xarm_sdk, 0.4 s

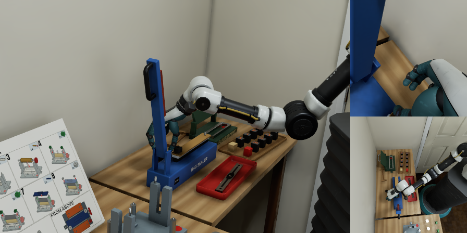R 579 -328 106, 0 1 -100, 97 -26 0, 38, tips 21 21 124, 24 75 125, 7 75 126, -10 41 65, -21 39 59. Base. Camera 716 1133 748, -11 -93 -34, -99 9 7
arm.set_servo_cartesian([578.9, -328.3, 105.6, -179.7, -0.4, 74.9])
arm.set_gripper_position(340)
arm.move_thumb(20.7, 21.1, 124.2)
arm.move_index(24.1, 74.6, 125.4)
arm.move_middle(6.7, 74.5, 125.6)
arm.move_ring(-9.7, 40.6, 65.4)
arm.move_little(-21.4, 38.8, 59.5)
base.move(0.0, 0.0, 0.0)

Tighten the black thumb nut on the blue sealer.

arm.set_servo_cartesian([531.8, -319.1, 104.3, -179.9, -0.1, 81.2])
arm.set_gripper_position(353)
arm.move_thumb(12.2, 18.9, 124.3)
arm.move_index(24.1, 74.5, 125.4)
arm.move_ring(-9.7, 40.6, 65.6)
arm.move_little(-20.8, 39.3, 59.6)
base.move(0.1, -0.3, -0.1)
